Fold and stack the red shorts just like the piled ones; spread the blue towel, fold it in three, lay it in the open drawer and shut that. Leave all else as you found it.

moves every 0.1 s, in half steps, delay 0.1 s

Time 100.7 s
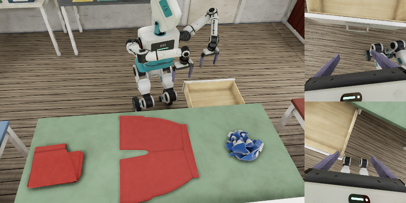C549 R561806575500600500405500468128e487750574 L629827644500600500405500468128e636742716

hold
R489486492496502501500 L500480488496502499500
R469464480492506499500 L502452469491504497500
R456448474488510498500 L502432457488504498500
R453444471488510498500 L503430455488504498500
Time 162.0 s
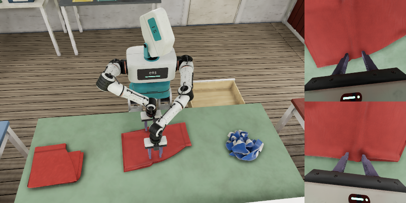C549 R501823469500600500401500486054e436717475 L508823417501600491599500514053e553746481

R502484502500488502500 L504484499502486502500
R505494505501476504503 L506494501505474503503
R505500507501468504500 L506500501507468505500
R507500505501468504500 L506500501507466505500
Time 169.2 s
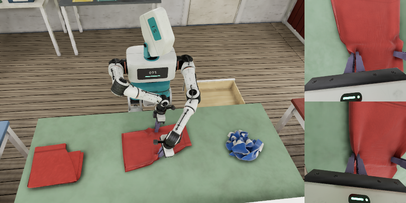C549 R510830469485597480513482402008e456726473 L515830423476596511477483596006e566753480

R499504496
R499504496500500500497
hold
L500504500500500500490
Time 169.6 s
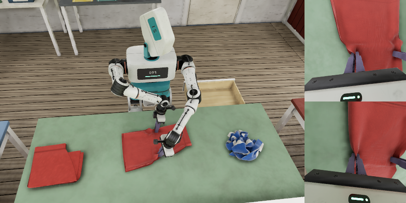C549 R510830468485597480513482402006e456726473 L515830423476596511477483596006e567753480

hold
hold
R498504498500500500490
hold
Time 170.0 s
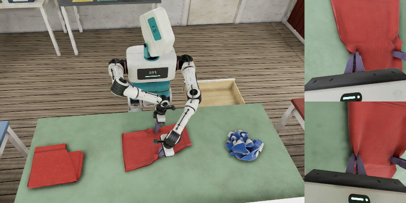C549 R510830468485597480513482402005e456726473 L515830423476596511477483596004e567753480

hold
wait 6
R500492500 L500490500
R500478500 L500478500
R500474500 L500474500
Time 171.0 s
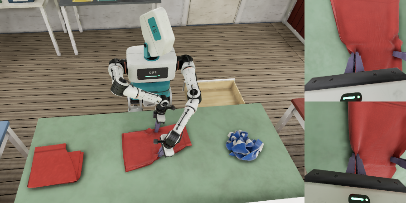C549 R510829468485597480513482402005e455725473 L515829423476596511477483596004e567752480

R500474500 L500474500
R500474498e496492503 L500472500e502478500
R500474500e497480507 L500474500
R498474500 L500474500
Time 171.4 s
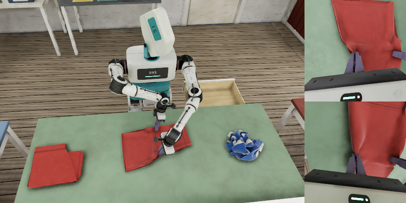C549 R510823468485597480513482402005e454722474 L515823423476596511477483596004e568748480

R500476500 L500474500
R500476500 L500474500
R500474500 L500474500
R500474500 L500476500
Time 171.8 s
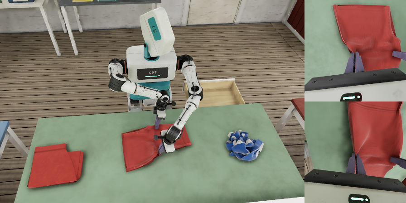C549 R510817468485597480513482402005e452719475 L515817423476596511477483596004e568745481

R500476500 L500476500
R500476500 L500474500
R500476500 L500476500
R500486500 L500486500
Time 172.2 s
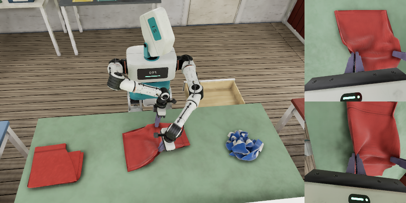C549 R510813468485597480513482402005e451717476 L515813423476596511477483596004e568743481

R500496500
L500500500
hold
R500498502 L500498500
R500486502 L500486502
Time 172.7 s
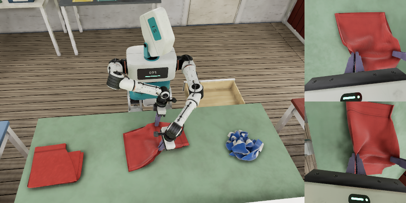C549 R510811468485597480513482402005e451716476 L515811423476596511477483596004e568743481

R501474504 L500472502
R499468506 L501466504
R499466506e496480511 L499468504
R501466504e498480512 L499468504
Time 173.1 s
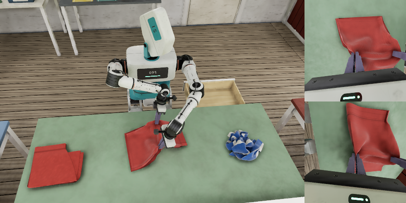C549 R510804469485597480513482402005e449713478 L515804424476596511477483596004e569740481

R499468506e498484510 L499468504
R499468506e495486507 L501468504
R499468504502500502500e495486507 L501468504
R501468504 L501466504
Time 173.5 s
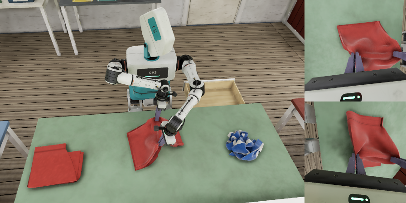C549 R510797470485597481513483402005e448709480 L515797425476596511477483596004e569736482

R501468506 L499468504
R501466506 L499468504e492478501
R499466506 L499468504
R497468507500498500500 L503468506500498500500
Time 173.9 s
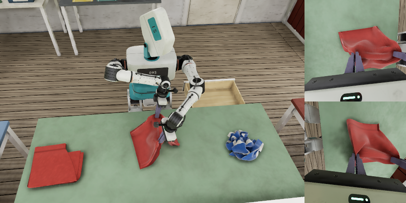C549 R510790471485597481513483402005e447706481 L515790425476596511477483596004e568732483

R495468507500496500500 L503468508500496500500
R495468509500494500500 L503468510500494500500
R495468509500494500500 L503468510502494500500
R493470509500494500500 L505468509502494500500
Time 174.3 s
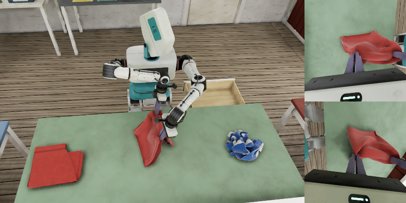C549 R509783473486597480517483403005e444704483 L515783427476596511473483595004e570728484

R493468509500496500500 L503468510500494500500
R495468509500496502500e492482513 L503466510500494500500
R495468509500494502500 L503468510500496500500
R496468511500494500500 L503470510500496500500
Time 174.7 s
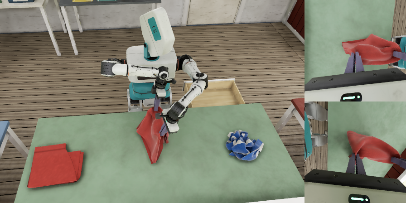C549 R507776475486597480521483404005e442701485 L516776429475596510469483594004e572725485

R493468509500494500500 L505468509500492500500
R490472503500488500500 L508470511500488502500e520476513
R486476500500482500500 L512474514500482502500
R482478501500478500500 L516478514500478500500
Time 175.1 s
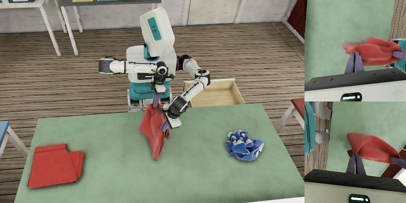C549 R505770476488597478530483406005e438699487 L518770432474596507461483590004e577720488

R484476500500478500500 L516478514500478500500
R484476498500478502500 L514476514502478500500
R484478498500478502500 L514476514502478500500
R484478500500478500500 L516478514500478500500
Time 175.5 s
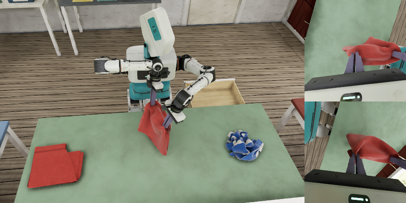C549 R502765476491597477543483412005e433700487 L521765435473596503447483583004e582717491

R484476500500478500500e471498508 L516476514500480500500
R484476500500480500500 L516476514500480500500
R484478498500478500500 L514478514500478500500
R485484494500478502500 L512484514500478500500
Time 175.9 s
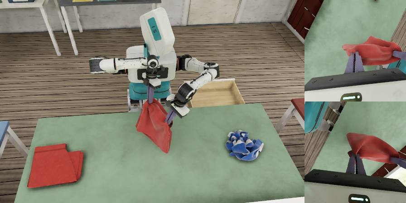C549 R498760476496597476559482421005e425700488 L525760438473596498433483572004e589713496

R486492490500478502500 L512490514502478500500
R488494486500478500500 L512494514502478500500e519484519
R487494484500478500500 L510494515500478500500
R488494486500478500500 L510494515500476500500
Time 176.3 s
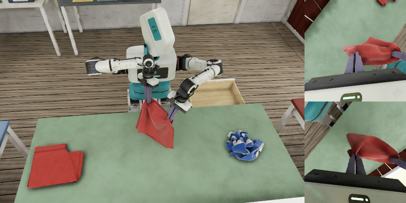C549 R495758473500597476572483432005e421703487 L527758441474596494422483560004e594710500

R488494488500476500500 L510494515500476500500
R488494486500476500500 L512494514500478500500
R488494486500478500500 L510494515500478500500
R488494486500478500500 L510494513500478500500
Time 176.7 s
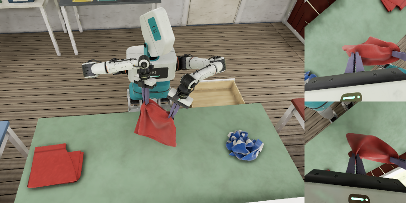C549 R492757470504597476583483446005e416707486 L530757444475596489412483545004e598708504

R488492486500478500500e480508503 L510494515502478500500
R488492486500478500500 L512492514502478500500
R490494487498478500500 L510492515500478500500
R493496483498478500500 L508496515500478500500e507484521
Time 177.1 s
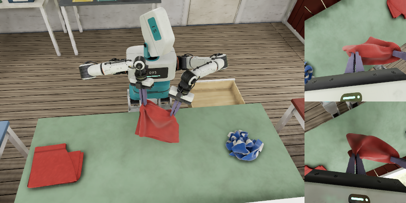C549 R490756467509597477590483461005e411710486 L532756448477596485406482529004e601706508

R495498481500476500500 L506498513500476500500
R497500478500476500500 L502498514500476500500
R499500478500478500500 L502500514500478500500
R499498478500478500500 L502500516500478500500
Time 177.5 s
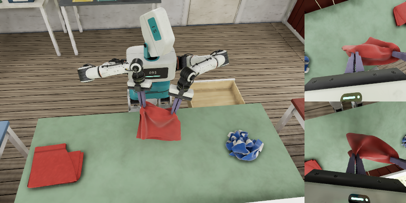C549 R489756462512597479596483478005e410713485 L533756451480596481402482512004e602703511

R497500478500478500500 L504500516500478500500
R497500478498478500500 L504498514500478500500
R497498478498478500500 L504498514502478500500
R499498480500478500500 L504500514502478500500
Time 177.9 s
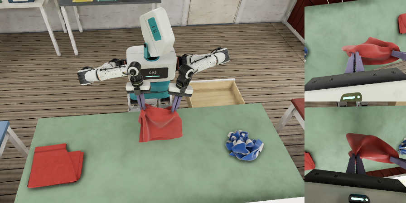C549 R488755457516597481598483494005e409717483 L534756454484596478402482495004e603701514

R499500480500478500500e497508496 L502500516500478500500
R497500478500476500500e498506498 L502498516500476500500
R497498480500478500500 L502498514500478500500
R498500488500488500500 L501500508500488500500
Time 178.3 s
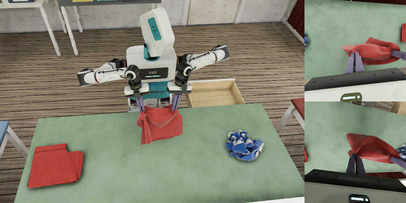C549 R488755452519597485598483511005e409718482 L534756457488596476404482478004e603699517

hold
L502500502
hold
hold
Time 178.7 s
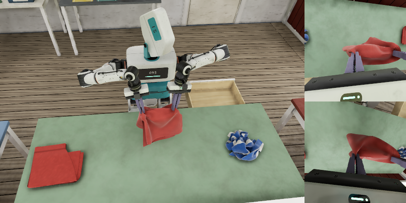C549 R488756452519597485598483513005e409719482 L534756457488596476404482477004e603699518

hold
hold
R498498502
hold
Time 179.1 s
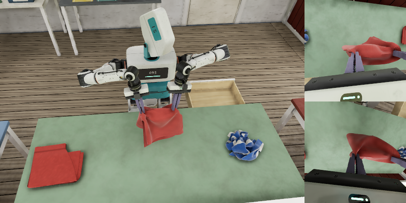C549 R488756452519597485598483513005e409719482 L534756457488596476404482477004e603699518

hold
hold
R500498500500498500500
hold
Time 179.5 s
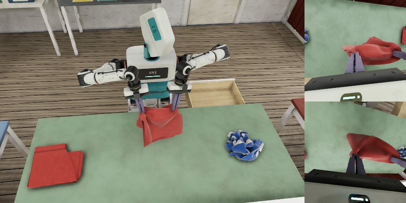C549 R488755452519597485598483513005e409719482 L534756457488596476404482477004e603699518

hold
hold
hold
R500500500
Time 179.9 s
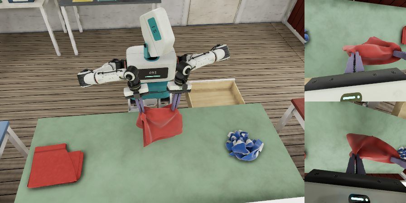C549 R488755452519597485598483513005e409719482 L534756457488596476404482477004e603699518

hold
hold
hold
hold
hold
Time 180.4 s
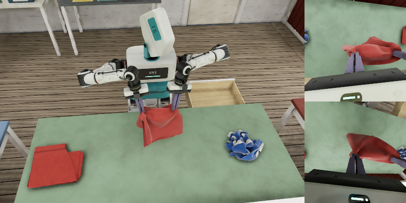C549 R488755452519597485598483513005e409719482 L534756457488596476404482477004e603699518

hold
hold
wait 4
R500500502501504494500 L500500500501496506500e505498507
R500500502504508485500 L498500500502492514500
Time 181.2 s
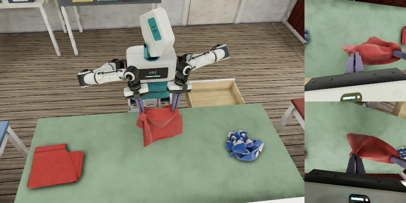C549 R488755452519597485598483513005e408719482 L534756457487596476404482477004e603699518

R500500502506508483500 L498498500503490518500
R500500500506508483500 L500500500503490518500
R502500500506508483500 L500500502503492518500
R500500502506508485500 L500500502500492516500
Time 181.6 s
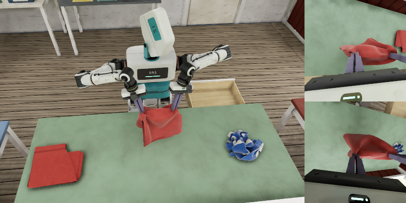C549 R488756452531594487595470505005e402724484 L534756457477594476410470470004e609702520

R500500502506508485500 L500500500500492516500
R500500502506508483500 L500500500503492518500
R500500500506508483500 L498500500503492518500
R500500500506508483500 L498498500503490518500
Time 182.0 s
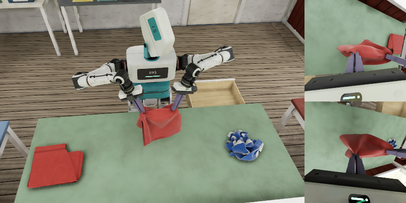C549 R488756453541591489591458498005e397728486 L534756457466591475416459464004e614706522

R500500500506508483500 L500498500503490518500
R500498500506508485500 L500498500501492518500
R500498500506508485500 L500500500501492518500
R500500500506508483500 L500500500502492516500
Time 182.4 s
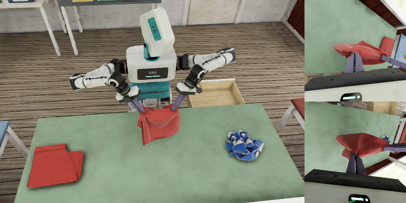C549 R488756452551585490585448491005e392732488 L534756457456586474425449458004e619711525

R498500500506508483500e473514520 L500498500502492516500
R498498500506508483500 L500498500503492518500
R500498502506508483500 L502498500503492518500
R500500502506508483500 L500498500501490518500e517516520
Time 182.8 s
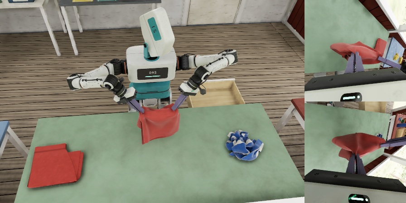C549 R488756453561579490577438483005e386736492 L534756457447580472435440453004e624716527

R498498500506508485500 L500498500501490518500
R498498500506508485500 L502498500503492518500
R500498498506508483500 L502500500503492518500
R500498498506508483500 L500498500502492516500
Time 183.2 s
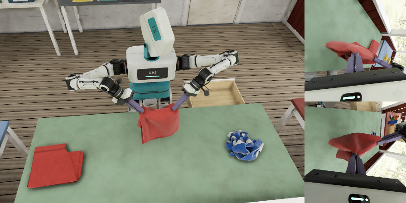C549 R488756453568572490569431477005e383739495 L534756457439573470446434448004e627719531

R498498500506508483500 L500498500502492516500
R498498500506510483500 L502498500501492518500
R500498500506510483500 L502498500501490518500
R500498500504508485500 L502498500502492516500
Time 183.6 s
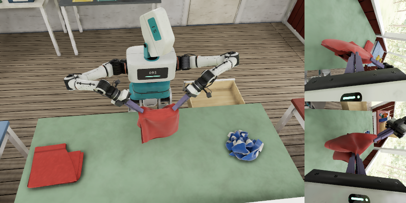C549 R488756452576563488558424469005e379743499 L534756457432565467458428445004e630724534

R498498498503504491500 L502498500501496510500
hold
R500500500
L500500500
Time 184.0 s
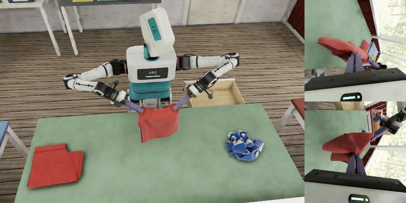C549 R488755452580558486551421465005e377745502 L534755457429560465466426442004e632727536

hold
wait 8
B498500504
B496500511
B493500519
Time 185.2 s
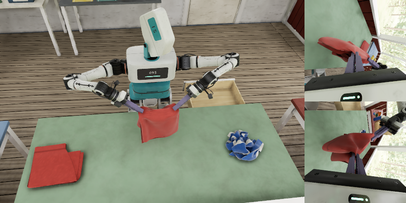C549 R488756452580558487552422466005e377745502 L534756457429561464466426442004e632727537

B491500525
L502498502 B489500532
B487499539
B484499545
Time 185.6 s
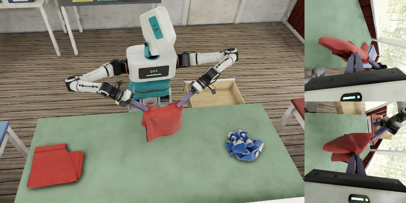C549 R498756456581558494555422470005e384745494 L544755465432560458471426440004e633727556

R500498500 L502500502500498500500 B482499551
B480499556
B479499561
B478499566
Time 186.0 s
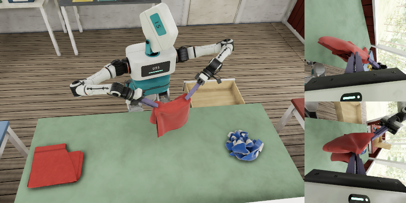C549 R514756465581558507559422480005e396745484 L558756482440560447482426436004e631727588

R500500502 B476498571
B474498574
B473498576
B473498579
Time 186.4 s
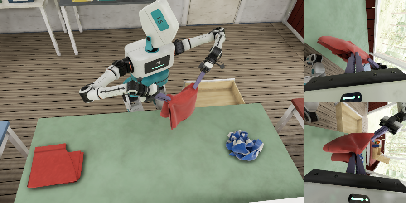C549 R531756479578558523561422491005e409745476 L571756504452560437495426433004e624727618

R500498500 B473498581
B472498582
B471498582
B471498582
